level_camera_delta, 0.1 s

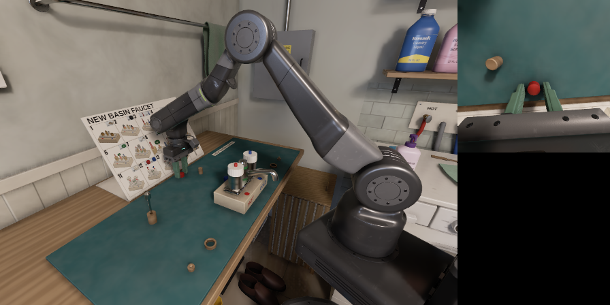R -187 414 708, 0 100 0, -50 0 -86, 32. Base. Camera 441, 0 42 91, 100 0 0

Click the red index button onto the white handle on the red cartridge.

R500500500500500500468
